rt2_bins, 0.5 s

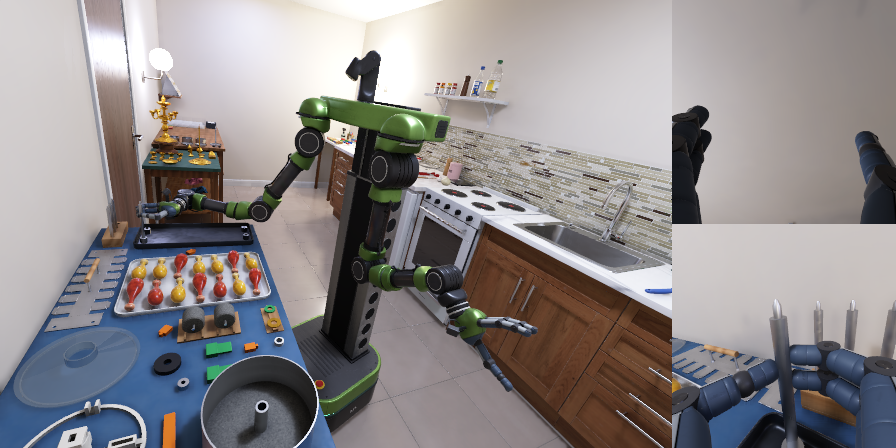R 674 -464 126, 98 20 0, 20 -98 -1, 6, tips 0 -12 128, 12 11 130, -12 11 130. L 192 730 190, 22 97 8, 2 8 -100, 126, tips 0 75 145, 12 -74 147, -12 -74 147. Base. Camera 864 795 652, -65 -66 -39, -75 65 15

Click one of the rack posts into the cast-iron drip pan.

0 128 128 121 128 128 128 255 128 133 123 128 123 124 128 123 124 128 128 128 128 128 128 0 128 128 128 128 128 128 128 128 128 128 128 128
